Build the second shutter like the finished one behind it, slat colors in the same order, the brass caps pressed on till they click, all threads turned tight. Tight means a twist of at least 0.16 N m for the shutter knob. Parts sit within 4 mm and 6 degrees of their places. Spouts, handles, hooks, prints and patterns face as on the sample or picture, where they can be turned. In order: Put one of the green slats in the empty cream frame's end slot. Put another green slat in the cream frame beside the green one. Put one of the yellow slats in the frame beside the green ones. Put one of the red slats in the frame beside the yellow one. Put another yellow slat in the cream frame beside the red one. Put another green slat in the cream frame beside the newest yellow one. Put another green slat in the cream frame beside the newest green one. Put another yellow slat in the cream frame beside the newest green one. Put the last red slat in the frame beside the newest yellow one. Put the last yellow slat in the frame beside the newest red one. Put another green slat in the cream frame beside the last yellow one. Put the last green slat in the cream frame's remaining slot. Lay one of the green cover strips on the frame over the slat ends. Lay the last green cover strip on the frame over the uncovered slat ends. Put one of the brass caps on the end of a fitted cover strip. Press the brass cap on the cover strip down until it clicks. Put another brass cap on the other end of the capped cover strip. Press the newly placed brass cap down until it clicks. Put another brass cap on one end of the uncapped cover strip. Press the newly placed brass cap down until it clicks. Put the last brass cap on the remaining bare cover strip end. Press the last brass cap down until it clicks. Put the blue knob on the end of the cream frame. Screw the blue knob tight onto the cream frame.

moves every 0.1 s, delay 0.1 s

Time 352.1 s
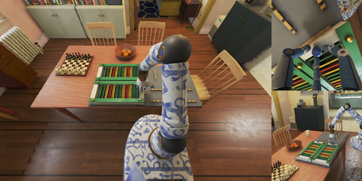C557 R510679364500600501413500450038t500473647i524514647m477514646e528553316 E500557

R501500500500447499500
R500500500500449499500
R500499500499458500500
R500499500499470500500
R500500500500484500500
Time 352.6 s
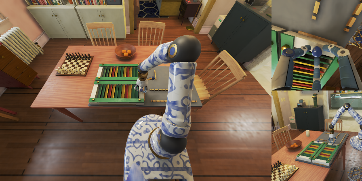C557 R510678364501600500484500401038t500473647i524514647m477514646e536554319 E500557

hold
hold
Rt500503500i497498500m502499501
Rt500506500i495497500m504498501
Ri495497500m504498500
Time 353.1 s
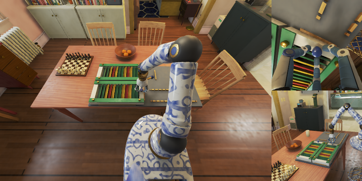C557 R510679364501600500493500400036t500474647i522513647m477513647e538554319 E500557

Rt500506500i495497500m505497500
Rt500505500i495497500m505497500
Rt500506500i499499500m505497500
Rt500507497i490494495m509495495
Rt500514493i481489489m518490489
R500500500500502500500t500517490i477487486m521487486
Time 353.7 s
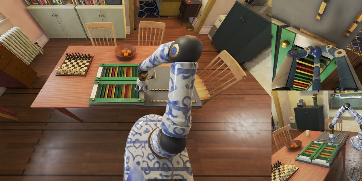C557 R510679364501600500493501400025t500481648i518510648m482511648e538554319 E500557

R500500500500511500500i478488487m520488488
R500499500500523500500m520488488
R500499500500538500500t500516492i478487487m521488488
R500500500501549500500i477487486m521488487
R500500500501553500500t500517491i476487485m522487486e481496495
